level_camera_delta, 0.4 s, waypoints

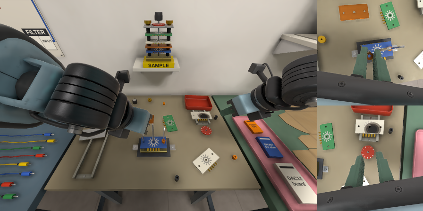R 241 287 276, -13 87 48, 96 -1 27, 24. L -60 278 217, 17 86 47, 94 0 -33, 12. Base. Head 0 43. Camera 445, 0 68 73, 100 0 0

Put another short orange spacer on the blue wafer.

R500500500 L503506508500500500488 B500500500 E500500
